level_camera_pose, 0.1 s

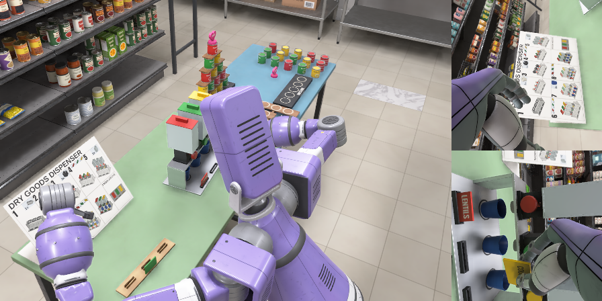R 7 1092 1388, -14 69 71, -99 -6 -13, 0, tips 15 36 124, 24 51 125, 6 51 125, -10 42 56. L -450 882 767, -41 91 -6, 14 0 -99, 68, tips 15 -5 125, 24 -88 125, 7 -88 125, -10 -40 66. Base. Camera 1248, 2 63 78, 100 -3 0
R502773597486569571401494487000t500500500i500500500m500500500r500500500 L388720442459591494514500401068t500500500i500500500m500500500r500500500 B500500500

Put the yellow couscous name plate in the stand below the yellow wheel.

R504780609502570572401494509000t501510496i499495498m499494497r500499500 L388720442459591494514500401069r500500499
